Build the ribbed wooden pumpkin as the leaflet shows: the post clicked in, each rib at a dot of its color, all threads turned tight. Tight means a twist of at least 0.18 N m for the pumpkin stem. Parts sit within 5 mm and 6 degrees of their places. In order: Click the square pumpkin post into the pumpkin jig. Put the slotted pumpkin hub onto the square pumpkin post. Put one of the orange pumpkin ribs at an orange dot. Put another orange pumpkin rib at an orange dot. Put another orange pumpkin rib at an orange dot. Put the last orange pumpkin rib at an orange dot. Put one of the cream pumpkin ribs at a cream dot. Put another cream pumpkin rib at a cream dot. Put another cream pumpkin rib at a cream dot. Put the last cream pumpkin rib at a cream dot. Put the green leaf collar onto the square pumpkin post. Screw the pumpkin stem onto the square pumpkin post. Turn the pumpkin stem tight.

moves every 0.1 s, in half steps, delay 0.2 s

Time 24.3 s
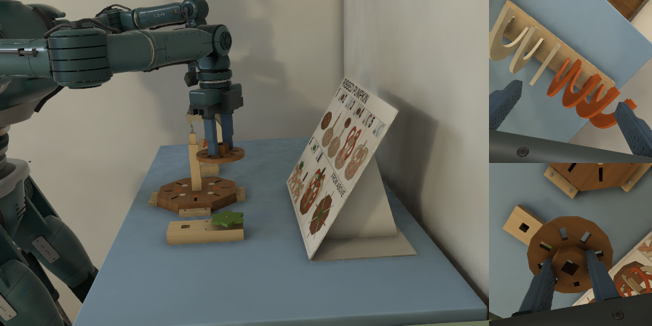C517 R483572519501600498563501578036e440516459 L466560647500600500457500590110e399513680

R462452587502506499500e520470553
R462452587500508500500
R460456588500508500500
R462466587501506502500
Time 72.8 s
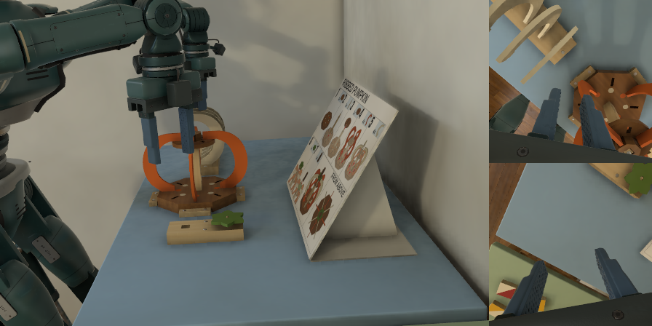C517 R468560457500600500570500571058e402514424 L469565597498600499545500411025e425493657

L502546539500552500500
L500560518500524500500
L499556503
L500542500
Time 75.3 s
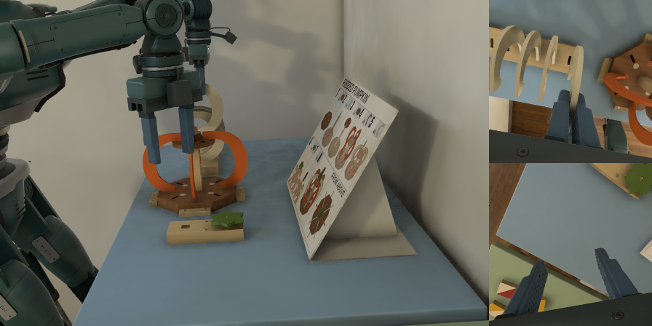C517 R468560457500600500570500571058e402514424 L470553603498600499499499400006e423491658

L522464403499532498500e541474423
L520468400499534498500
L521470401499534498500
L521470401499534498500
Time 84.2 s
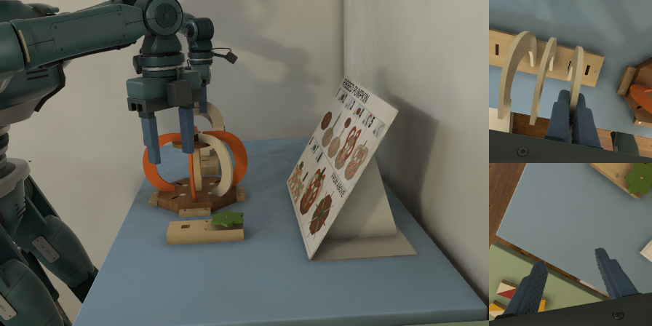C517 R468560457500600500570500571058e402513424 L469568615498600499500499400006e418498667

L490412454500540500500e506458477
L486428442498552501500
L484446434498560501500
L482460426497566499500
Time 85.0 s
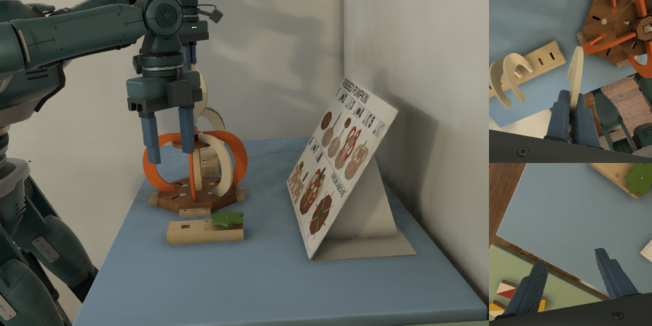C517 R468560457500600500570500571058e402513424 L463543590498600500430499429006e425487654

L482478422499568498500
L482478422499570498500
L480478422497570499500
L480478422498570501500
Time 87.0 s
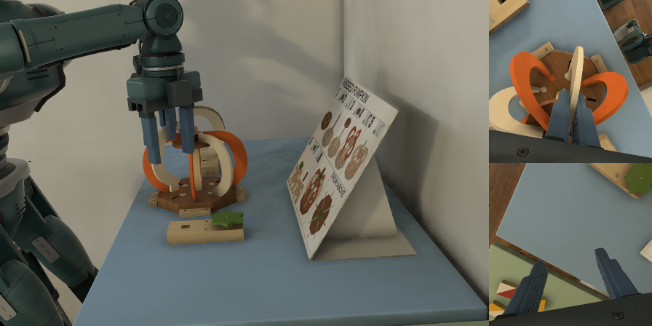C517 R468560457500600500570500571058e402514424 L456573544500600500428501569006e445504618

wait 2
L499500498
L501504497
L501510497
L501512497
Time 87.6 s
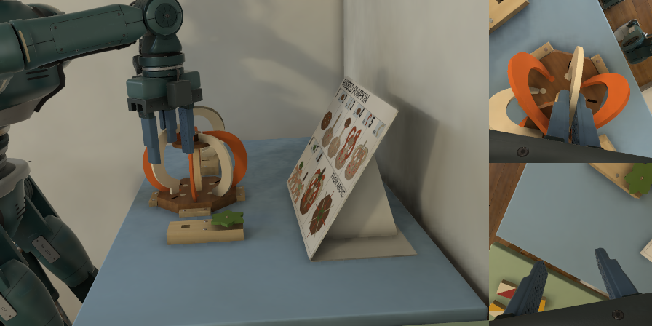C517 R468560457500600500570500571058e402514424 L456573544501600500428501569006e445505617

L499512498
L500512500
L500512500
L500512500e500498496
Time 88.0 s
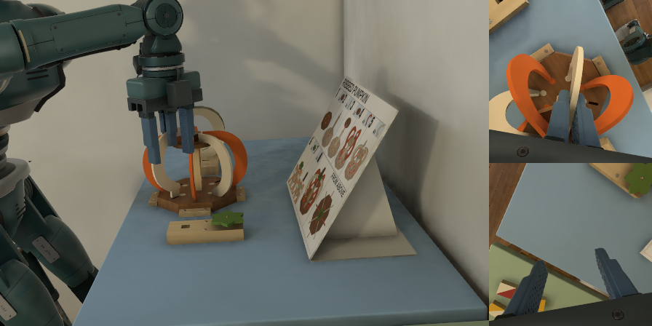C517 R468560457500600500570500571058e402514424 L456576544501600500428501569006e446506617

L500510500
L500510500
L500512500
L500512500
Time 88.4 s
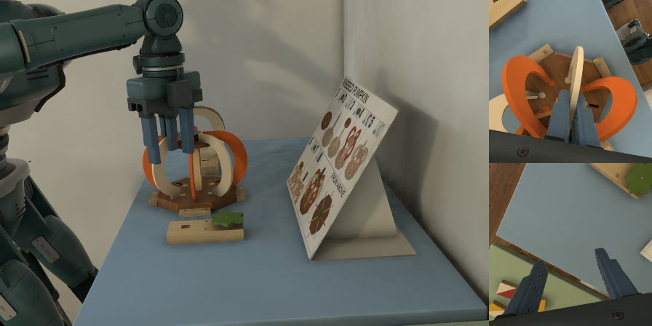C517 R468560457500600500570500571058e402514424 L456578544501600500428501569006e446506616

L500508500
L500504500
hold
hold
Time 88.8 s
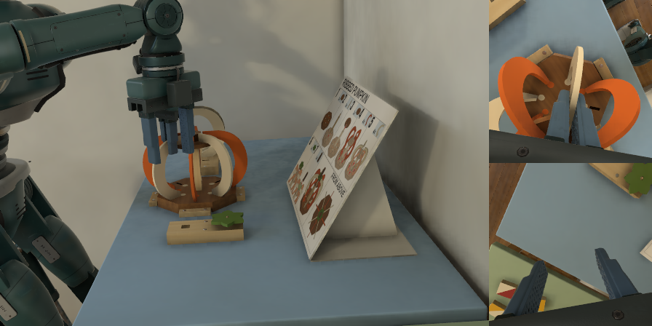C517 R468560457500600500570500571058e402514424 L456580543501600500428501569006e446507616

L500500500
hold
hold
hold
L500500500500500500519
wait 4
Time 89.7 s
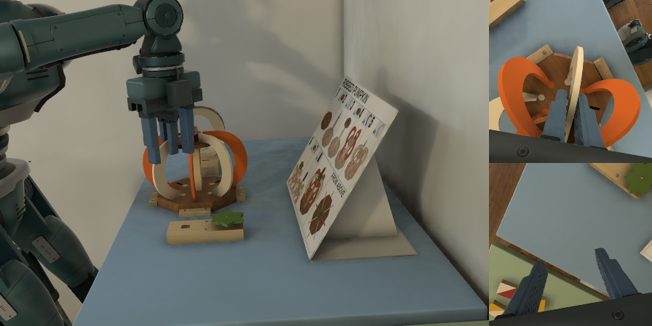C517 R468560457500600500570500571058e402514424 L456580543501600500428501569020e446507616

hold
L500496500
L500482500
L501460502
L502432504
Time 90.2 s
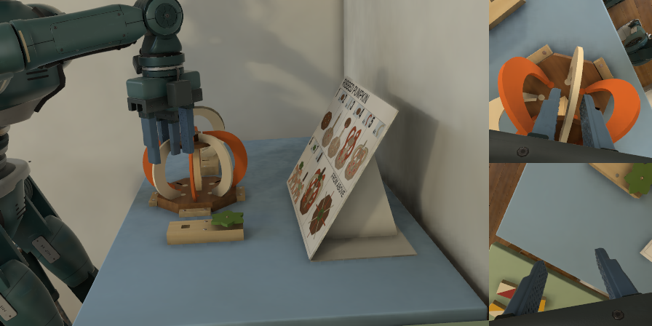C517 R468560457500600500570500571058e402514424 L456579543501600500428501569025e446506616

L503418514500504500500
L508426541500512500500
L513448570499520503500
L517476590499524503500
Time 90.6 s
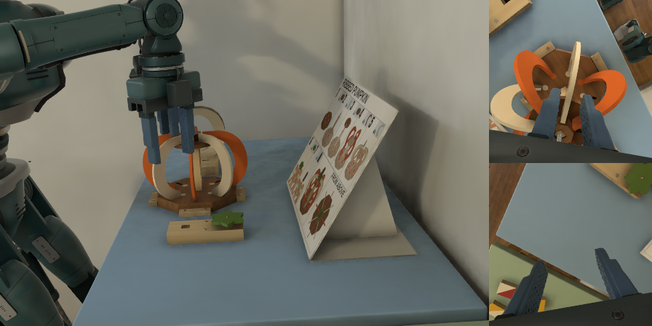C517 R468560457500600500570500571058e402514424 L456565546501600500429501571025e444499621

L519496598501526502500
L519506598501528502500
L517508599501528502500e467508580
L517508602501528502500
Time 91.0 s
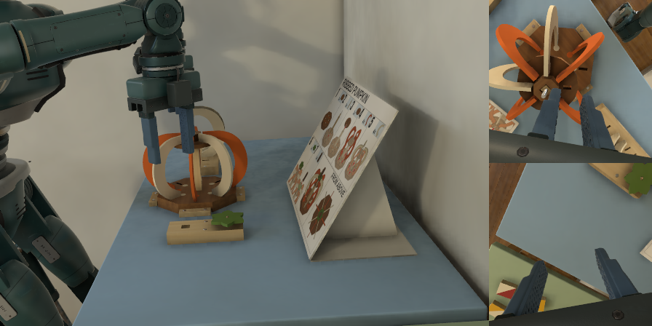C517 R468560457500600500570500571058e402514424 L460561565500600499443501582025e438500640

L519506603501528502500
L518508601501528502500
L518508601501528502500
L517506599501528502500
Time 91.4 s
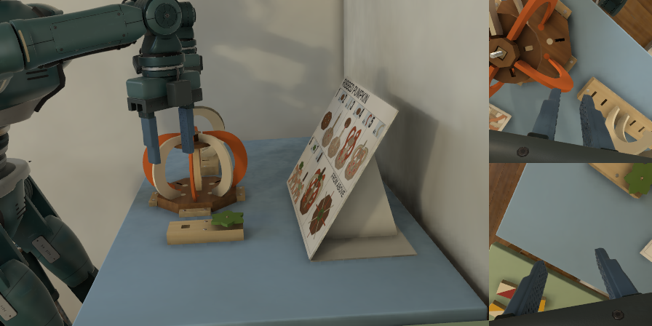C517 R468560457500600500570500571058e402514424 L463562586498600499462500592025e430503656

L518506601500528500500e452510552
L518506601498528501500e451506548
L519512598499526503500
L517526590501524502500
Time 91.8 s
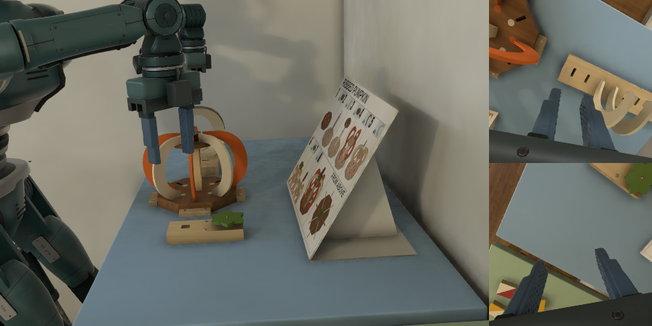C517 R468560457500600500570500571058e402514424 L467564608498600499481500598025e419506667

L513544574500520500500
L508558541500512500500
L502562512
L500550500
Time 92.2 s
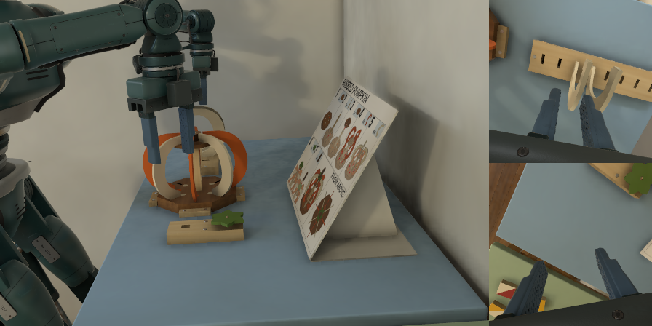C517 R468560457500600500570500571058e402514424 L470570625497600499497501600025e413511673

L499532498
L500514500
L500504500
hold
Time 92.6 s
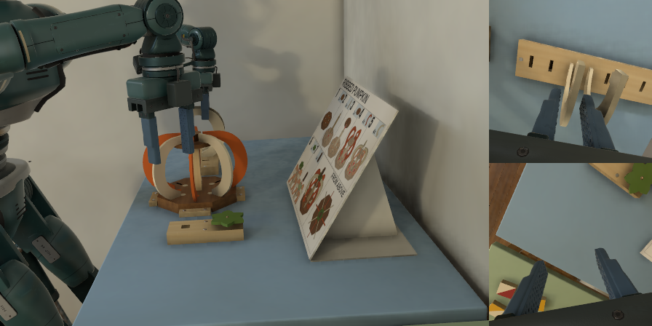C517 R468560457500600500570500571058e402514424 L470580626497600500498500600025e414513672

hold
L499500498500500500476
L501500497
hold
L500500500502500499500
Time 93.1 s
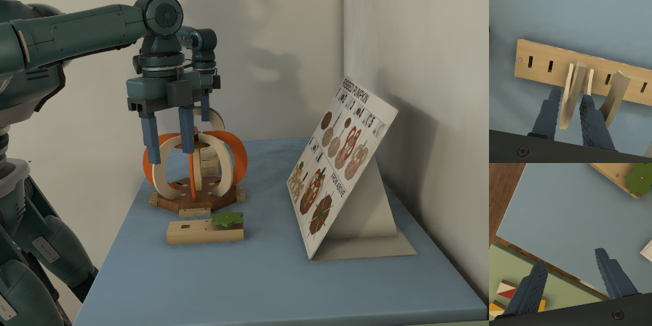C517 R468560457500600500570500571058e402514424 L470580626497600500498500600017e414513672

hold
L500498500
L500486500
L500470500
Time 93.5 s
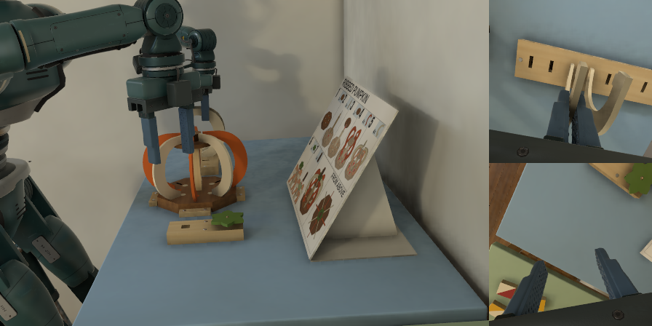C517 R468560457500600500570500571058e402514424 L470580625497600500498500600006e414513672

L502452495500498500500
L505444484500494500500
L513454455500482500500e527478477
L521472426500468500500e548476457
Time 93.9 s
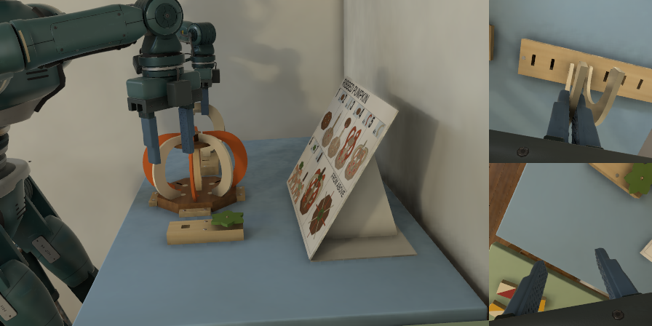C517 R468560457500600500570500571058e402514424 L470572625497600500497500600006e414511672

L525486408502460499500
L526494406501460497500
L525498404501460497500
L525500404499458498500
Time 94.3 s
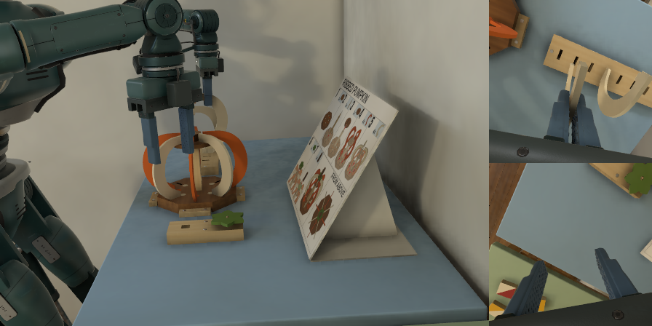C517 R468560457500600500570500571058e402514424 L475567609497600500474499596006e425507661

L524500402499458498500
L525498404500460496500
L522500403500460496500
L514504405499462498500e533492424
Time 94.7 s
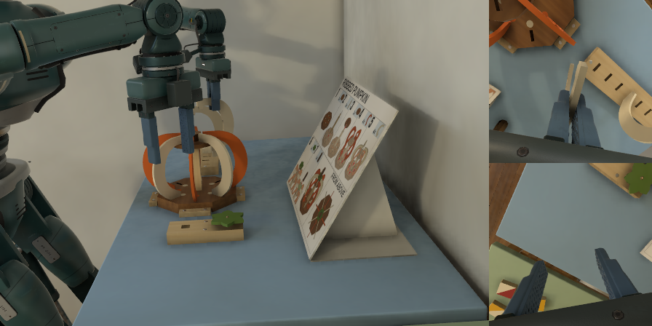C517 R468560457500600500570500571058e402514424 L480567589499600500446499584006e436506646

L496516423499474498500
L483526446499488498500
L484530472
L493526490
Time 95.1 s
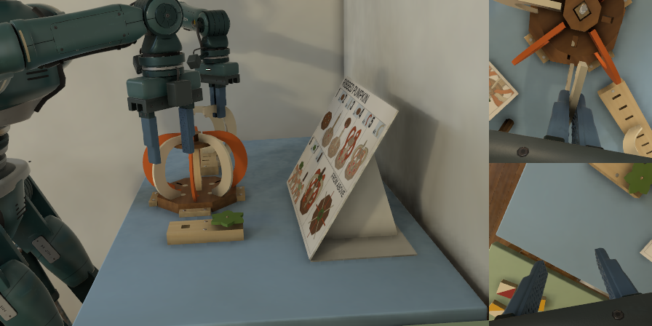C517 R468560457500600500570500571058e402514424 L481569571500600500429500570006e442506634

L497516499500500500500
hold
hold
hold
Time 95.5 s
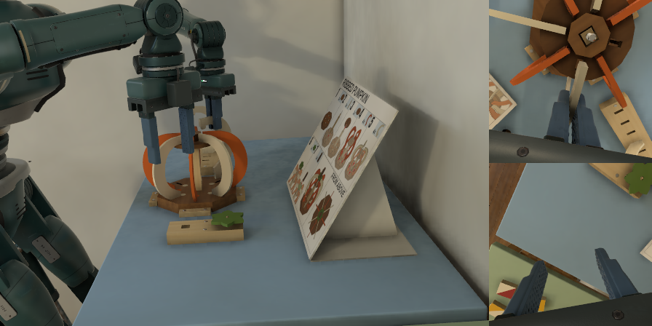C517 R468560457500600500570500571058e402514424 L480573568500600499428501569006e442508633

hold
L500500500
L500504500
L500510500500498500500
L499512503
L499512503
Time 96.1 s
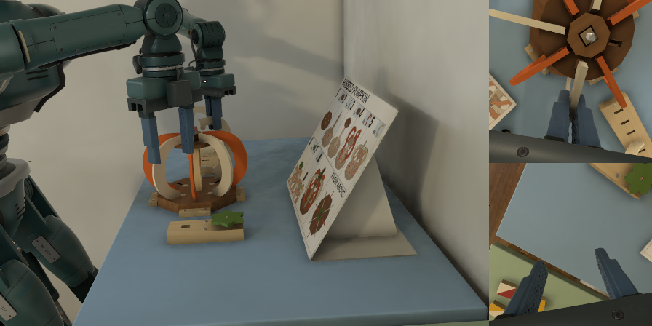C517 R468560457500600500570500571058e402514424 L480574568500600499428501569006e442508633

L500512500
L499512498
L500512500
L500510500
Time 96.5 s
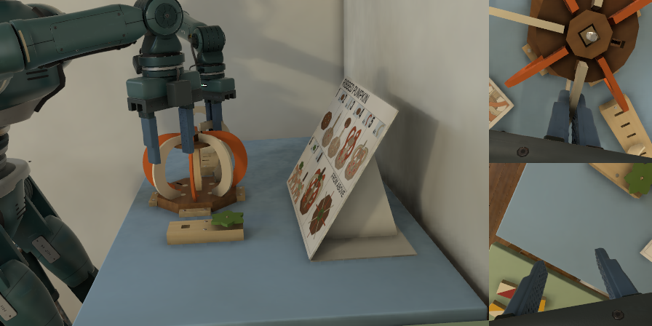C517 R468560457500600500570500571058e402514424 L480576569500600499427501569006e443509633

L500510500
L500510500
L500512500
L500510500
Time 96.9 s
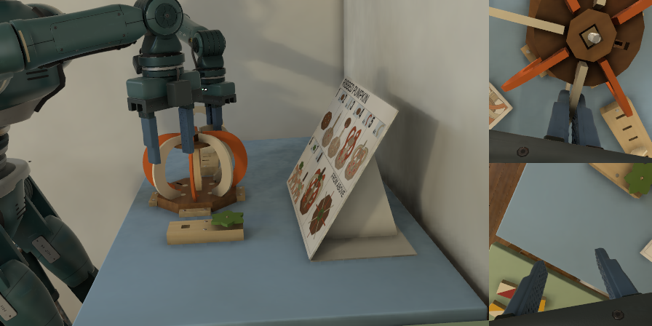C517 R468560457500600500570500571058e402514424 L480579569500600499427501569006e443511633

L500506500
hold
hold
L500500500500500500500
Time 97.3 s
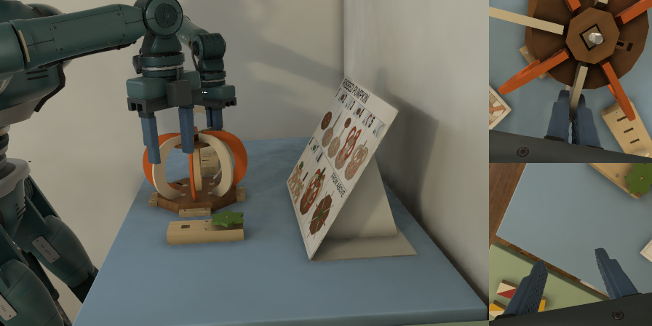C517 R468560457500600500570500571058e402514424 L480580569500600499427501569006e443511633

hold
hold
hold
L500500500500500500518
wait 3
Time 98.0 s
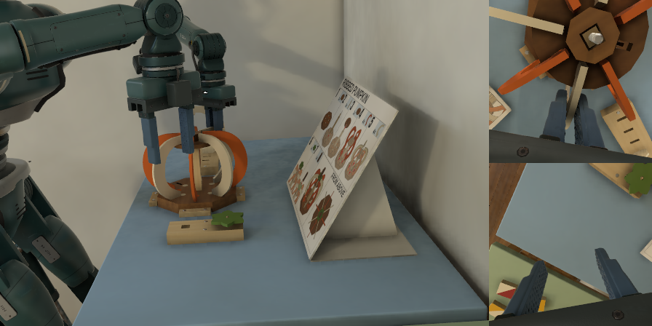C517 R468560457500600500570500571058e402514424 L480580569500600499427501569020e443511633

L500494500
L500478500
L501454502502502499500
L500424504
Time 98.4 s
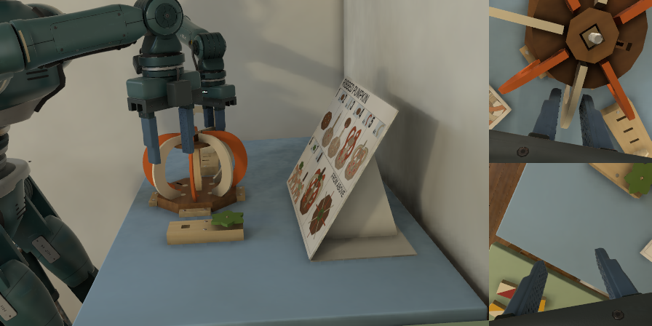C517 R468560457500600500570500571058e402514424 L480578569500600499427501569024e443510633

L497414520500506500500
L494430553498518501500
L490460586499528503500
L487486601499534503500
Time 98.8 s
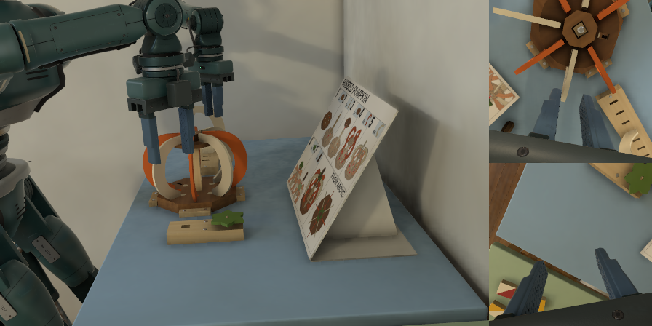C517 R468560457500600500570500571058e402514424 L479563574501600499432501573024e440503638

L484502605501536502500
L485508607501536502500e453506574
L485510607501536502500
L487510606501536502500
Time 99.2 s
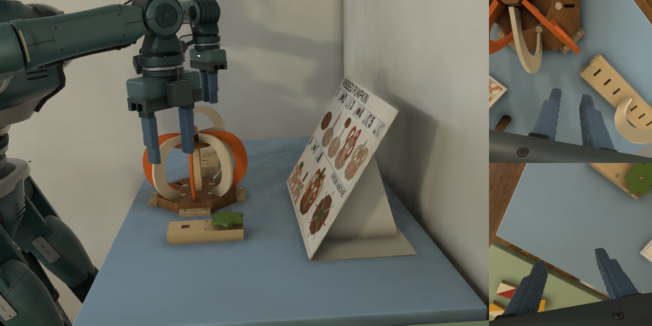C517 R468560457500600500570500571058e402513424 L476561596499600499453500588024e430504655

L487510606499536503500
L484508605499536503500
L485514602501536502500
L486524599501534502500
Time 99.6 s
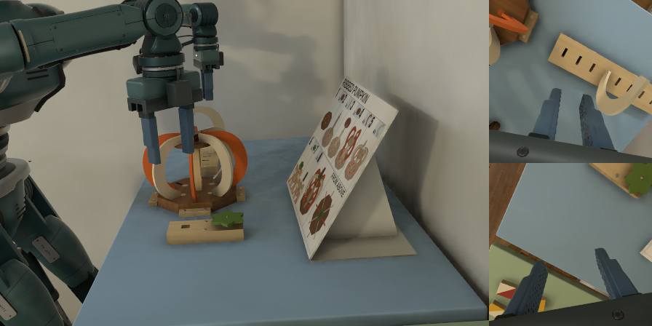C517 R468560457500600500570500571058e402513424 L473563618498600499478501598024e418508669

L489540582501528502500
L493560547501516502500e477516516
L498566514e496516505
L501554502e505510497
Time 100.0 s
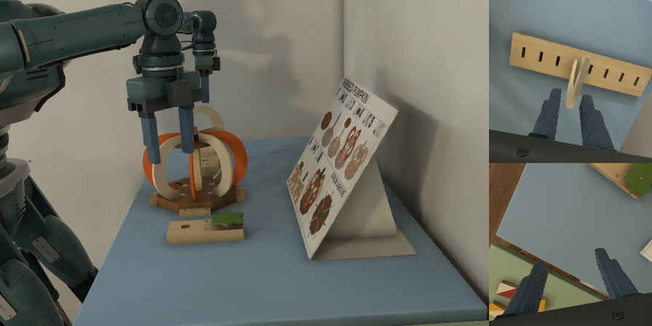C517 R468560457500600500570500571058e402513424 L470572635497600500497500600024e409512676

L500534500500500500500e504508498
L500514500
hold
hold
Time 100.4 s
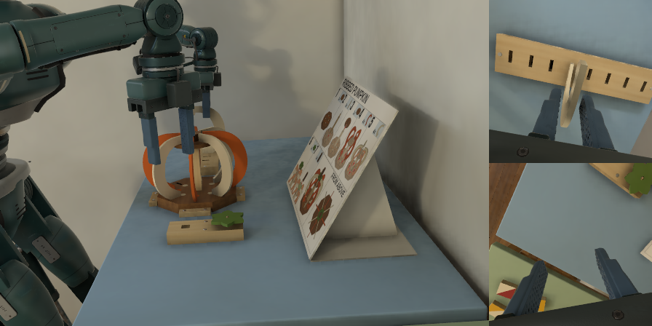C517 R468560457500600500570500571058e402514424 L470580635496600500498500600024e409514675

L500500500500500500476
L498502501
hold
hold
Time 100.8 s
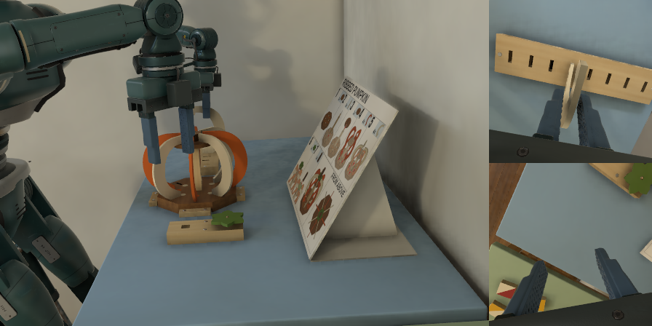C517 R468560457500600500570500571058e402514424 L470580635497600500498500600010e409514675

hold
L500498500
L500484500
L499468498
L499452494502494499500
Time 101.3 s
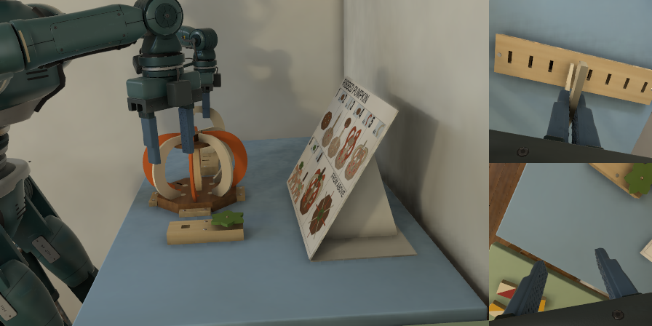C517 R468560457500600500570500571058e402514424 L470580635497600500498500600006e409514676

L495444487502486499500
L489454465502462499500
L482472444502440499500
L480488431502426499500
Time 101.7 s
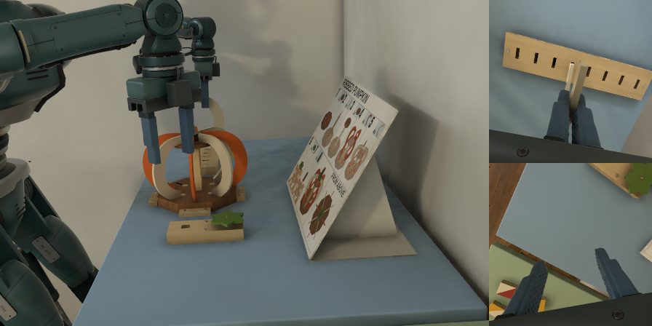C517 R468560457500600500570500571058e402514424 L469570633497600500490499599006e409511675

L478496428502424499500e523488484
L477498429502422499500e526484480
L478498431501422497500e528488476
L478498431499422498500e527488477
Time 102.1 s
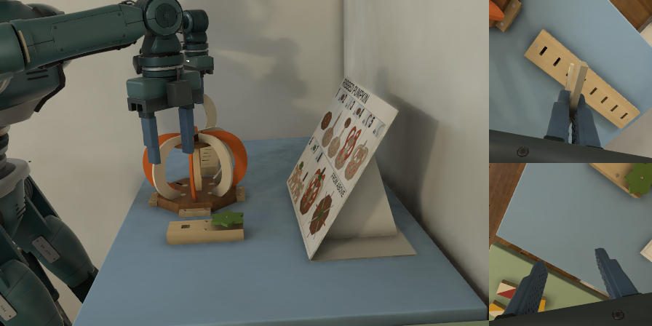C517 R468560457500600500570500571058e402514424 L465567619498600501441498581006e414508671

L477500429499422498500
L477498429502422499500
L477498429502422499500
L478498431499422498500
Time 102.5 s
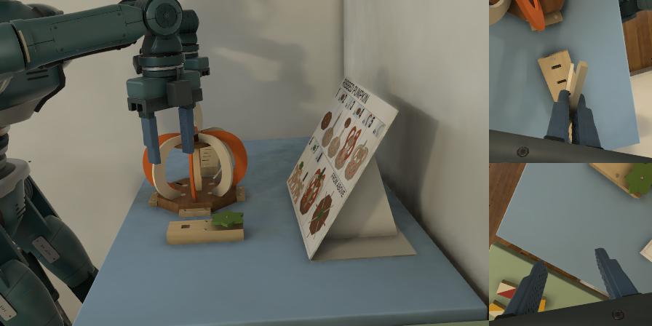C517 R468560457500600500570500571058e402514424 L460567604499600500407499536006e421506665

L478500431499422498500
L478500431499422498500e534482453
L477498429499422498500
L480498427499424498500
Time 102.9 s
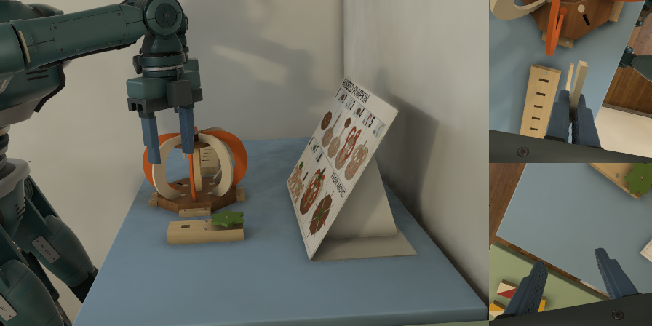C517 R468560457500600500570500571058e402514424 L455567589500600500402500480006e429503657

L486504429500428500500
L504516437500450500500
L517528451500472500500
L517532471
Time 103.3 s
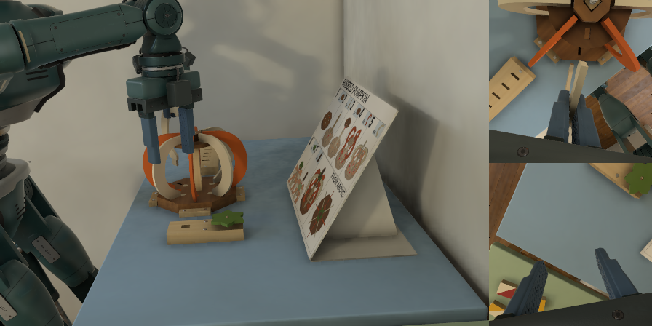C517 R468560457500600500570500571058e402514424 L452567573501600500425500434006e436501644

L508526489499496498500
L502516499
hold
hold
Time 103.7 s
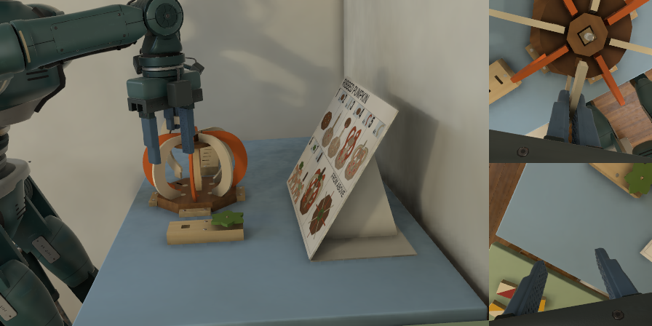C517 R468560457500600500570500571058e402514424 L455573568501600500431501428006e439504640

hold
L500502500
L500506500498502501500
L500510500
L500512500
